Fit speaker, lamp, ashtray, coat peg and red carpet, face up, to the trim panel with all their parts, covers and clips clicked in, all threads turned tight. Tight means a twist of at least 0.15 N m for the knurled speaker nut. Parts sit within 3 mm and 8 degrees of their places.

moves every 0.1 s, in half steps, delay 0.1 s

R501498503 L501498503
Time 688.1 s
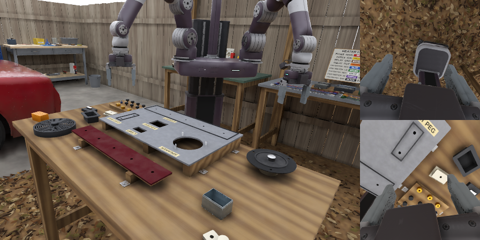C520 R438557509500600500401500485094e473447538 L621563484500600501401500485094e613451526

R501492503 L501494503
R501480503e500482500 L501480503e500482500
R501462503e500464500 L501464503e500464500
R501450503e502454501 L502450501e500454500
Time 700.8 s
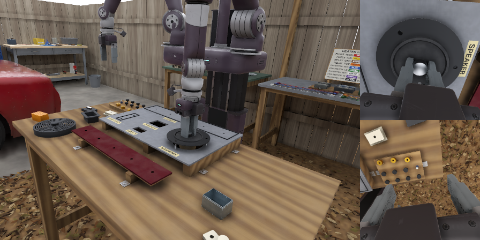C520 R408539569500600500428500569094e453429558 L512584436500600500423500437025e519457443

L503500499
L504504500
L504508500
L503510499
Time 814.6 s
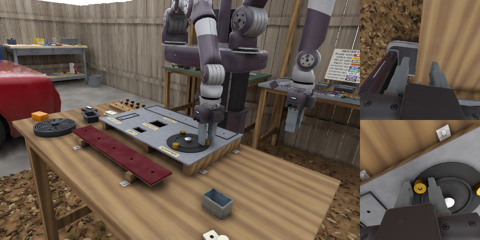C520 R528588432500600500425500433030e515477475 L600573433500600500427500432038e594446441

R499500502500392500500
R499500502500392500500
R499498502500392500500
R499498502500392500500
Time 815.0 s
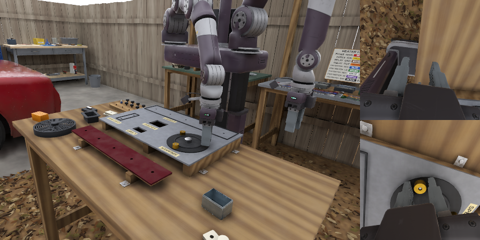C520 R528588432500600500495500400030e515477475 L600573433500600500427500432038e594446441

R499498504500394500500
R499498504500392500500
R499498502500394500500
R499498502500394500500
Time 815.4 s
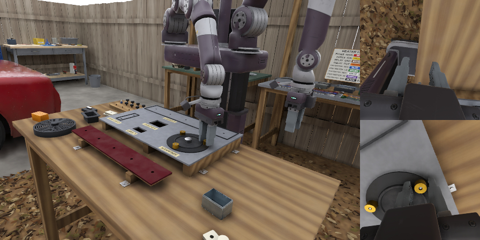C520 R528588432500600500567500425030e515477475 L600573433500600500427500432038e594446441

R499500502500392500500
R499500502500400500500
R499498502500438500500
R499498502500476500500
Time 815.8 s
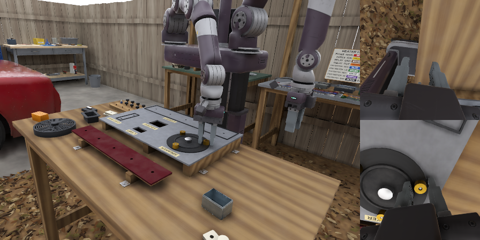C520 R528588432500600500598500482030e515477475 L600573433500600500427500432038e594446441

hold
hold
R499498502498502499471
hold
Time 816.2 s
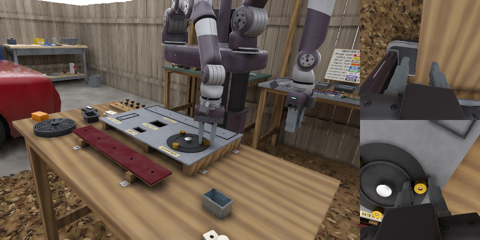C520 R528588432500600500599500484019e515477475 L600573433500600500427500432038e594446441

R499498502500500500500
hold
R499498502500508500500
R499498502500544500500
R499498502500582500500
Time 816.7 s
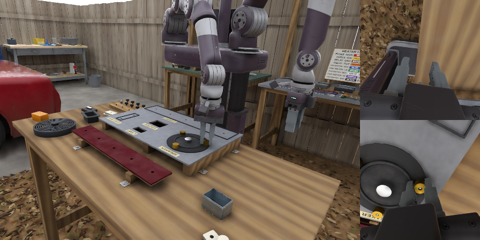C520 R528588432500600500598500478019e515477475 L600573433500600500427500432038e594446441

R499498502500602500500
R499498502500606500500
R499498502500606500500
R499498502500608500500
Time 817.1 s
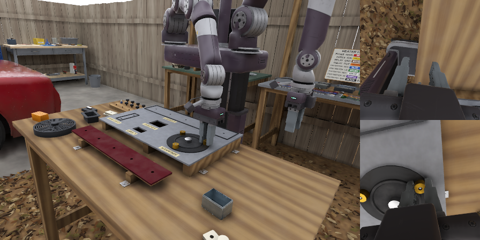C520 R528588432500600500558500418019e515477475 L600573433500600500427500432038e594446441

R499498502498608499500
R499498502499608502500
R499498502499608502500
R499498502500606500500
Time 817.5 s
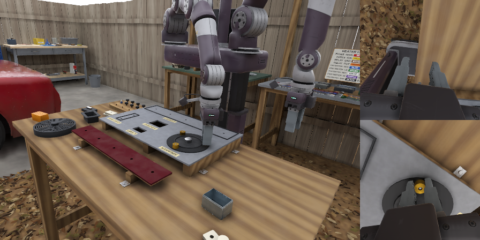C520 R528588432500600500483500402019e515477475 L600573433500600500427500432038e594446441

R499498502498606499500
R499498502498606499500
R499498502498608499500
R499498502500608500500
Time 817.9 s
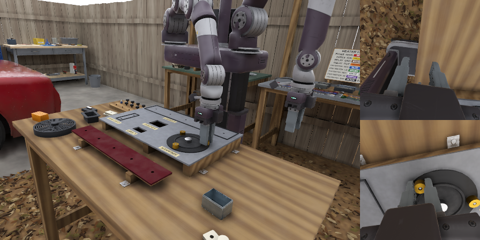C520 R528588432500600500425500434019e515477475 L600573433500600500427500432038e594446441

R499498502500608500500
R499498502500608500500
R499498502499608502500
R499498502499606502500
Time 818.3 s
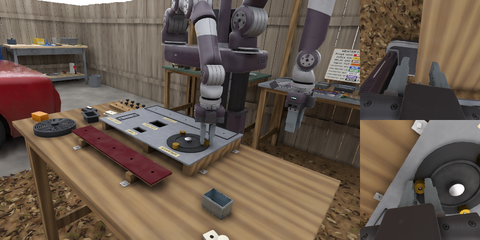C520 R528588432500600500401500517019e515477475 L600573433500600500427500432038e594446441

R499498502500608500500
R499498502500608500500
R499498502500608500500
R499498502499606502500
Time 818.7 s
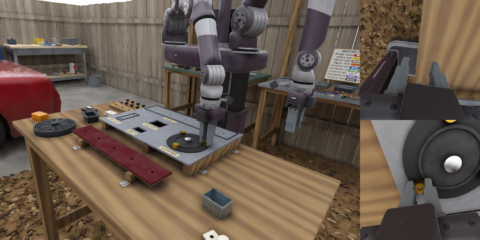C520 R528588432500600500442500582019e515477475 L600573433500600500427500432038e594446441

R499498502499608502500
R499498502500606500500
R499498502498606499500
R499498502498608499500
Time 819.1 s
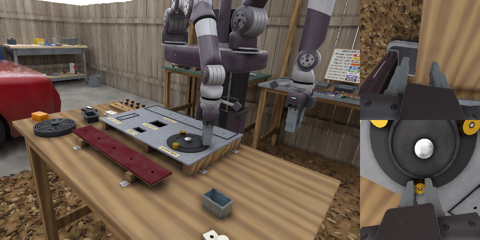C520 R528588432500600501517499599019e515477475 L600573433500600500427500432038e594446441

R499498502500608500500
R499498502499600502500
R499498502499564502500
R499498502500524500500
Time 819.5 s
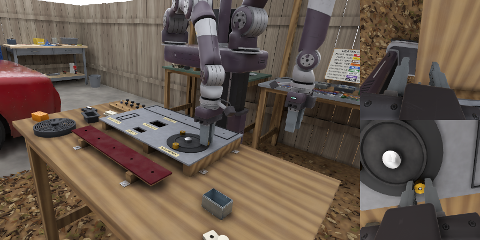C520 R528588432500600500578500562019e515477475 L600573433500600500427500432038e594446441

hold
hold
R499498502500500500511
hold
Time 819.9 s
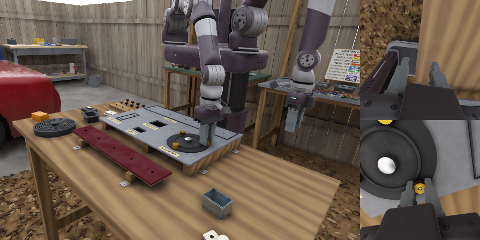C520 R528588432500600500581500558019e515477475 L600573433500600500427500432038e594446441

hold
hold
R499498504500492500500
R499498504500456500500
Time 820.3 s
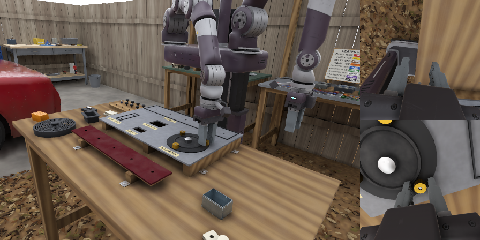C520 R528588432500600501580500560030e515477475 L600573433500600500427500432038e594446441

R499498502500416500500
R499498502500398500500
R499498502500392500500
R499498502500392500500
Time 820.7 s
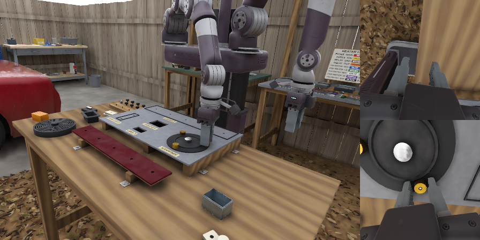C520 R528588432500600500534500594030e515477475 L600573433500600500427500432038e594446441

R499500502501394498500
R499500502501394498500
R499498502500392500500
R499498502500392500500
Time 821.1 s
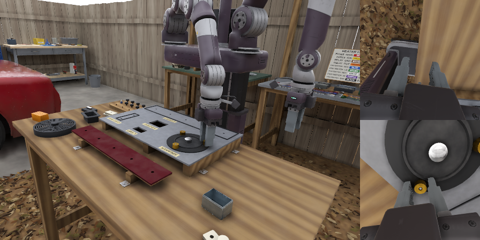C520 R528588432500600500449500586030e515477475 L600573433500600500427500432038e594446441

R499498504500394500500
R499498504500394500500
R499498502500392500500
R499498502500394500500
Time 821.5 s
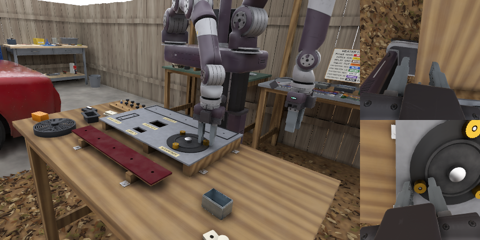C520 R528588432500600500403500525030e515477475 L600573433500600500427500432038e594446441

R499498502500392500500
R499500502502392501500
R499500502502394501500
R499498502500392500500
